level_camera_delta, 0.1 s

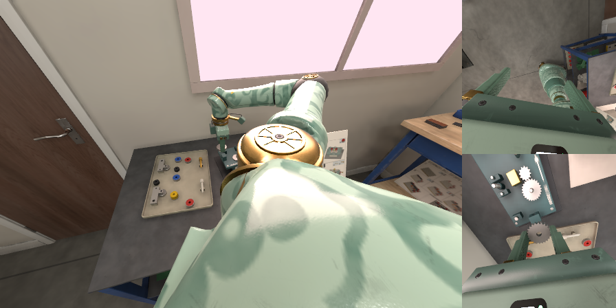R -42 443 541, -1 100 0, 21 0 -98, 43. L -496 173 -293, -1 100 0, 27 0 96, 110. Base. Head -74 42. Camera 597, 0 67 74, 100 0 0

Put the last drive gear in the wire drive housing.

R551499518501499500490 L500500500 B500500500
